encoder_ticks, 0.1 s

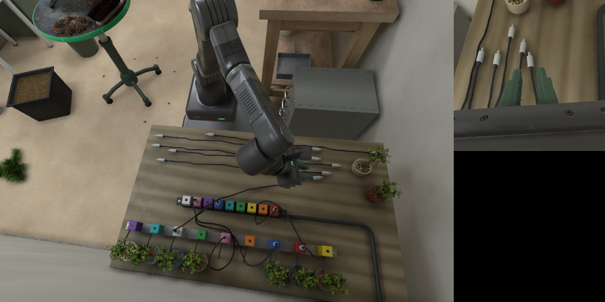R joints -29 35 59 44 74 101, 542 386 76, -13 69 -71, 98 18 0, 20. Torso joints 254. Base. Camera 785 221 740, -40 -11 -91, -11 99 -7
1716,2445,2722,2549,2889,3193,20,254,0,0,2048

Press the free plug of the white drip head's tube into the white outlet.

1683,2486,2719,2554,2857,3173,20,254,0,0,2048
